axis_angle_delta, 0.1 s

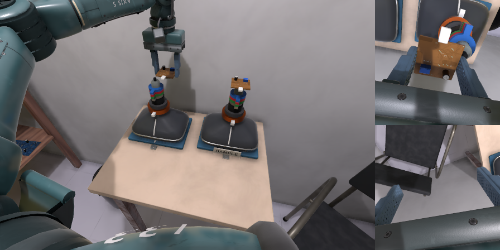R 397 -316 473, 0 0 -100, 0 100 0, 110. L 559 296 275, 0 0 -100, -16 99 0, 57. Base. Head 23 44. Camera 105 32 539, 66 28 -69, 39 -92 0

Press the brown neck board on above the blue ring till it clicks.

right position: 0.0 0.0 0.0
left position: -0.7 2.7 0.0; rotation: 0.02 0.02 1.00 0.6; gripper: 4.7
